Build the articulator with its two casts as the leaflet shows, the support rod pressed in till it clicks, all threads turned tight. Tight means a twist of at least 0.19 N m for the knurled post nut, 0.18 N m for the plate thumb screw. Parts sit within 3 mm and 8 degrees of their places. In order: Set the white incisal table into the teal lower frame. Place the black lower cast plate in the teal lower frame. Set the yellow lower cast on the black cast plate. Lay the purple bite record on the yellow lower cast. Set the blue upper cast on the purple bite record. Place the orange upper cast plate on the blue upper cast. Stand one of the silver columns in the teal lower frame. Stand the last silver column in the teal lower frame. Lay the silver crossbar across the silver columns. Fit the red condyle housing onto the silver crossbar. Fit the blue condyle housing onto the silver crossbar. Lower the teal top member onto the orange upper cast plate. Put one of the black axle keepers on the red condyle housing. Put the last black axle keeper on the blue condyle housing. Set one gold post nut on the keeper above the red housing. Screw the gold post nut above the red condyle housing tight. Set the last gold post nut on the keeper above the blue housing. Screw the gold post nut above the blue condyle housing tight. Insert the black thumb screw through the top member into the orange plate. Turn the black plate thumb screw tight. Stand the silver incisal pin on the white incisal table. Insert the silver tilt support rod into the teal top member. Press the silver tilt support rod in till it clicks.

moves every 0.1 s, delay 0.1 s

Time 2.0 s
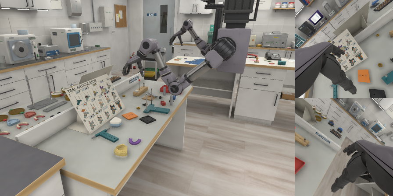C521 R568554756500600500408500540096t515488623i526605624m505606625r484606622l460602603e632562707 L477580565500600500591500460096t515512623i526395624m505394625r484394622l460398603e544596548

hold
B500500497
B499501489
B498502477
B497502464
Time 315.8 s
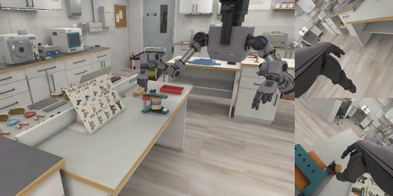C521 R494612584500600498485498401029t515516624i523577625m505544574r489540566l473538559e552597655 L653605501500600500576500565096t515510624i526397625m505396625r489460566l473463559e728599559

hold
hold
Rt500499501i500501501m500500501
Rt500493501i501509501m500501511
Rt500483501i502518501m500514534
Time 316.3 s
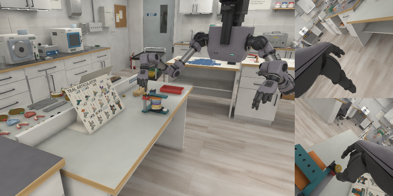C521 R494612584500600498485498401032t515514625i523579626m505544577r489540566l473538559e552597655 L653605501500600500576500565096t515510624i526397625m505396625r489460566l473463559e728599559

Rt500476499i502525499m500544548
Rt500478497i502518498m500558538
Rt500487497i501511497m500548517
Rm500526502
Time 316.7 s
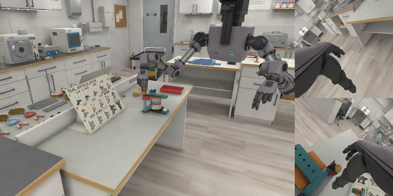C521 R494612584500600498485498401096t515489623i526604625m505600626r489540566l473538559e552597655 L653605501500600500576500565096t515510624i526397625m505396625r489460566l473463559e728599559

hold
hold
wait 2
R500501500t500509502i499492502m500497500
R500502500t500513502i499488502m500494500
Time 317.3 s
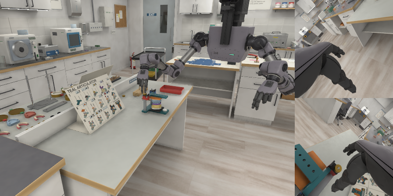C521 R494612584500600498485498401096t515489623i526604624m505605625r489540566l473538559e552597655 L653605501500600500576500565096t515510624i526397625m505396625r489460566l473463559e728599559

R500502500t500515501i499486501m500491500
R500502500t500513500i499488500m500489500
R500502500t500511500i499490500m500489500
R500502500t500510500i499490500m500489500
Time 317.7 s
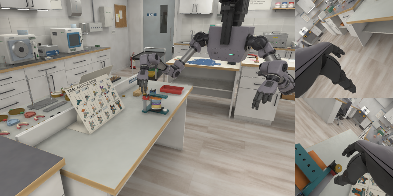C521 R494613584500600498485498401068t515507624i524587625m505593625r489540566l473538559e552598655 L653605501500600500576500565096t515510624i526397625m505396625r489460566l473463559e728599559

R500502500t500511500i499490500m500489500
Rt500511500i499489500m500489500
R500502500t500510500i499490500m500489500
R500502500t500502500i500495500m500489500
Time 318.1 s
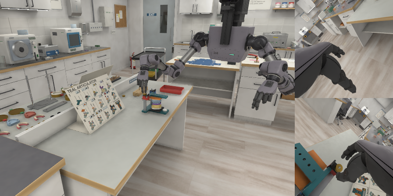C521 R494614584500600498485498401042t515519624i523574626m505580626r489540566l473538559e552598655 L653605501500600500576500565096t515510624i526397625m505396625r489460566l473463559e728599559

R500502501t500502500i500496500m500495500
R500502501t500502500m500495500
Rt500505499i500496499m500498499
R500502500t501517496i499491498m500491497r500500497l500500498
